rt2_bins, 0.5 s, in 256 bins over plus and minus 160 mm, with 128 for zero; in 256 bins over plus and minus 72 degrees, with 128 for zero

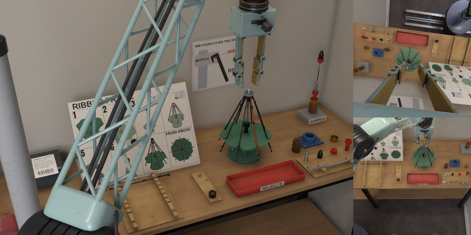R 730 652 330, -2 -1 -100, -100 2 2, 46. Camera 8 -562 1036, 31 80 -52, 93 -37 -1

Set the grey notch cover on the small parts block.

0 140 137 118 128 128 128 189
